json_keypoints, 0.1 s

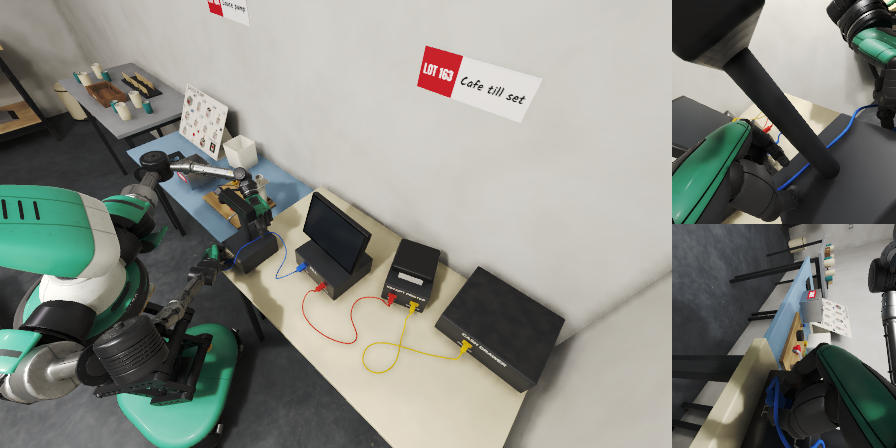R 301 236 49, 38 50 -78, -76 65 6, 7, tips 16 30 126, 16 62 127, 7 43 72, -10 41 64, -21 40 58. L 412 340 106, 17 -32 -93, -53 77 -36, 14, tips 14 -27 124, 15 -68 126, 6 -44 74, -10 -40 66, -22 -39 59. Base. Camera 712 -384 963, -2 68 -74, 100 5 2
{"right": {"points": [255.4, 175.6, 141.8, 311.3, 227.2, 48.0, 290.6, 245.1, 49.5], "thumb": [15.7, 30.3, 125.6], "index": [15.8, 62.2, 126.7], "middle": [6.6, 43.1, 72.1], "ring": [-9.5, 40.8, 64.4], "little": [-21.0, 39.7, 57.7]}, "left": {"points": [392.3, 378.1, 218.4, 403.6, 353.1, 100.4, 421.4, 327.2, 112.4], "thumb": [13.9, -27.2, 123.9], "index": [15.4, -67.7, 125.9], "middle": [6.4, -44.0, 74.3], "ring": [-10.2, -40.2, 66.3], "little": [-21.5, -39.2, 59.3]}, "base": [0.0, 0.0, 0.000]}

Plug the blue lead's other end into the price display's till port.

{"right": {"points": [257.5, 176.9, 140.8, 310.4, 230.9, 47.1, 295.3, 243.9, 48.2], "thumb": [15.7, 45.8, 120.5], "index": [17.3, 46.7, 121.7], "middle": [6.6, 43.1, 70.1], "ring": [-9.5, 40.8, 62.4], "little": [-21.5, 39.8, 56.9]}, "left": {"points": [392.0, 377.1, 202.1, 396.2, 359.2, 80.2, 426.0, 315.7, 100.7], "thumb": [20.9, -4.3, 125.9], "index": [15.3, -67.5, 125.9], "middle": [6.4, -44.1, 73.9], "ring": [-10.2, -40.2, 66.5], "little": [-20.8, -39.0, 58.4]}, "base": [0.0, 0.1, 0.000]}
